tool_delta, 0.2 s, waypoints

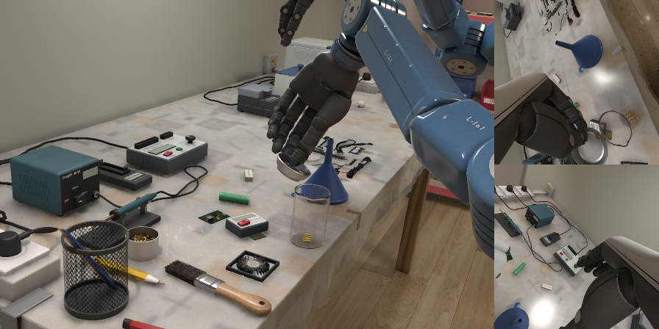R 176 152 1189, 0 100 0, -98 0 18, 136, tips 21 -15 175, 30 148 177, 6 149 178, -18 150 173, -40 147 146. L 116 333 953, -46 83 -33, 0 -37 -93, 0, tips 21 -56 176, 29 -75 178, 5 -72 178, -18 -70 173, -39 -73 155. Camera 484, 3 35 94, 100 -8 0

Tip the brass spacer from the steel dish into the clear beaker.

R500501500500500500500 L507496495500498499500t502484494i499510496m501505497
